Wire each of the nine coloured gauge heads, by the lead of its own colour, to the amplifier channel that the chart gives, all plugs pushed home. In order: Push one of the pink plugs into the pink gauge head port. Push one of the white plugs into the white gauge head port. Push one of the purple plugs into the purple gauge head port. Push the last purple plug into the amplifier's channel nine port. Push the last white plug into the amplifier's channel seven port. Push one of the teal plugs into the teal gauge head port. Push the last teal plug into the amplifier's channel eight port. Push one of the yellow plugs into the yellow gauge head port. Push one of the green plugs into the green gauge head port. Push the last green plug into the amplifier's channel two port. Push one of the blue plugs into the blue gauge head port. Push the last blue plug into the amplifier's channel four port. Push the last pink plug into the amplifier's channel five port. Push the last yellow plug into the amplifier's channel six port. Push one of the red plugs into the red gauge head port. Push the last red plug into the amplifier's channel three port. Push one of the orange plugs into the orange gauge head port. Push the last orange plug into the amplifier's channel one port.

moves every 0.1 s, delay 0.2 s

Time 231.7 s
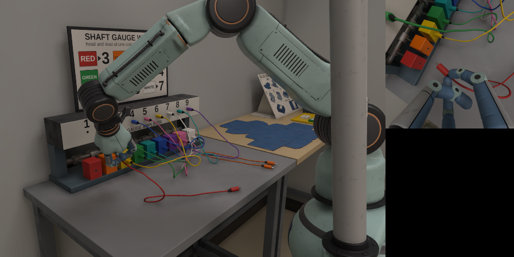C516 R446583452498578562571545446014t500528600i509501643m492499643e518484419

R478521518
R484512515
R491505509
hold
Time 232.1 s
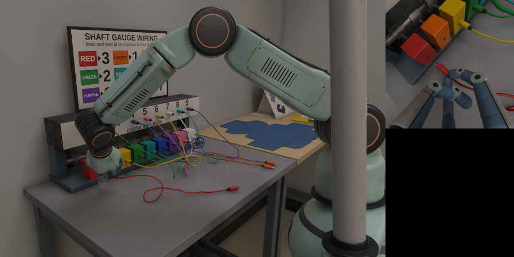C516 R435597459489577563582544462014t500528600i509501643m492499643e510496422

hold
hold
R499501503500498500500
R497501505499497499500
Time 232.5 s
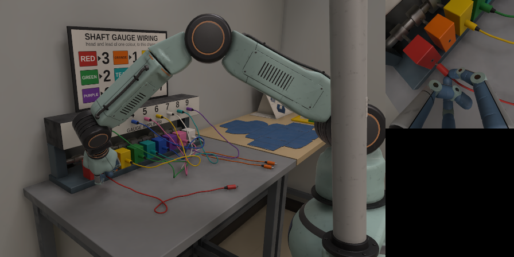C516 R432598461488577563581544462014t500528600i509501643m492499643e509498423

R496501504
R496501503
R496500503
R496499503
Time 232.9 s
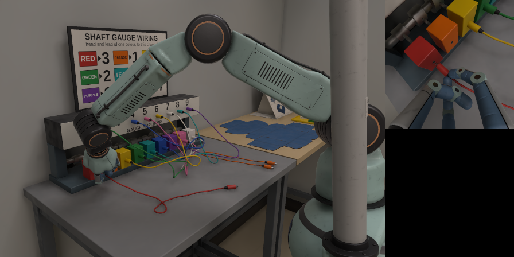C516 R431599462487577562583543464014t500528600i509501643m492499643e509498424

hold
hold
R499500501
hold
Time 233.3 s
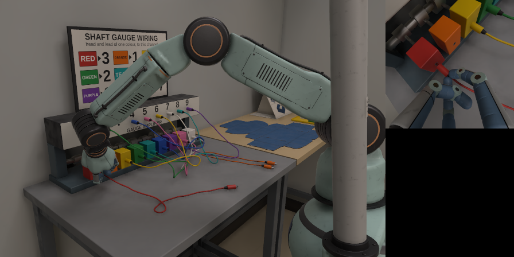C516 R430599463487577562583543464014t500528600i509501643m492500643e508499424

R499500501
R497499502
R495498503
R493498505
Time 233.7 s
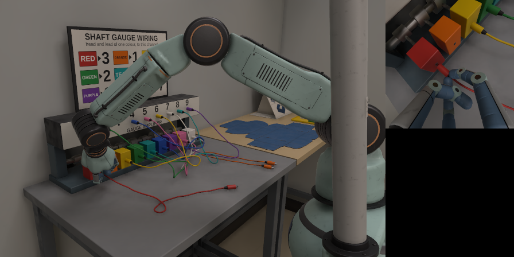C516 R430599464487577562583543464014t500528600i509502643m492501643e508499424

R493499506
R493500506
R493500506
R495501506t500500499
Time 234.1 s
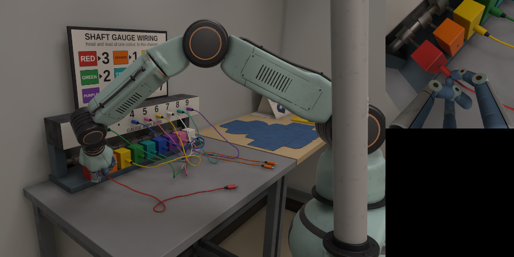C516 R428598464487577562583543464016t500528600i509505643m492504644e508501425

R497501504
R501501501i487493492
R504502499t500500501
R503502499
